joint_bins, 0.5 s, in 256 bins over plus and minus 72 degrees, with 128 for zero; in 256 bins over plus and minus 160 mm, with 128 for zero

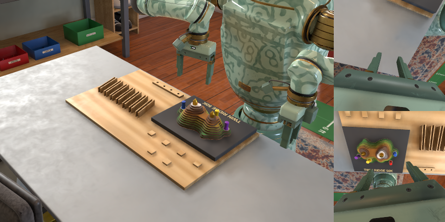R joints 103 14 -81 108 -130 122 31, 422 -3 181, 0 0 -100, 37 -93 0, 90. L joints 115 81 -100 129 127 -109 2, 397 355 144, 0 0 -100, -98 -18 0, 44. Torso joints 219. Base. Camera 1154 757 755, -53 -64 -56, -78 62 3

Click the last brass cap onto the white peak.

133 137 132 138 133 133 128 209 128 128 128 128 128 128 128 101 128 128 128 128
